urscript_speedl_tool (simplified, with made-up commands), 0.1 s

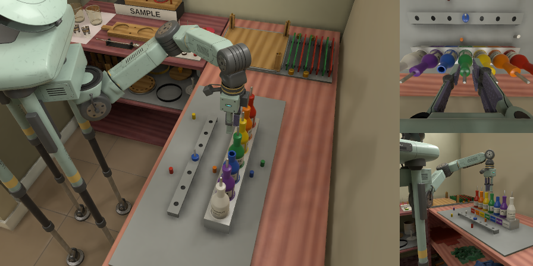R 72 729 689, 1 100 0, 31 0 95, 27. Base. Camera 981, -3 74 67, 100 4 0

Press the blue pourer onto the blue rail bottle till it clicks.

speedl(in_tool([0.157, 0.005, 0.123, 0.00, 0.00, 0.00]), a=5)
rq_move(198)
set_base([0.000, 0.000, 0.00])
